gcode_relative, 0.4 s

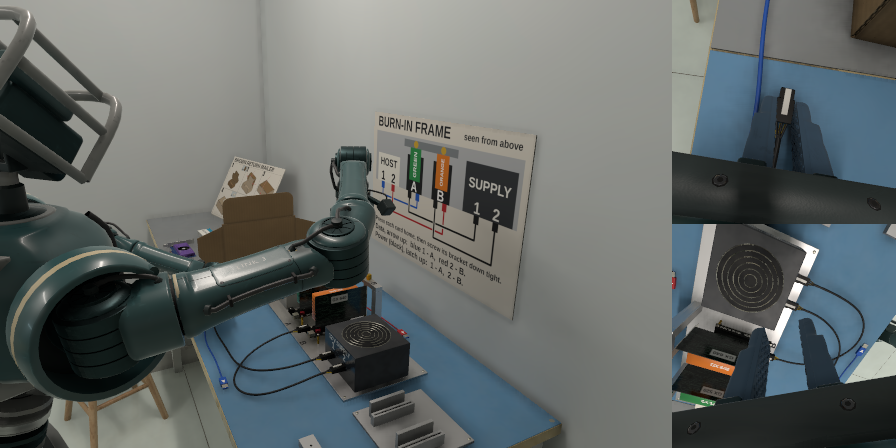R 565 -163 289, -1 -1 -100, -97 -26 1, 26. L 505 317 16, 26 58 -77, 91 -41 1, 14. Base. Camera -122 -772 669, 69 66 -31, 69 -72 0

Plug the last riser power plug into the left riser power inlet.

T2 G91 G1 X-1.1 Y-2.2 Z20.1 A0.0 B0.0 C0.0 S0.0
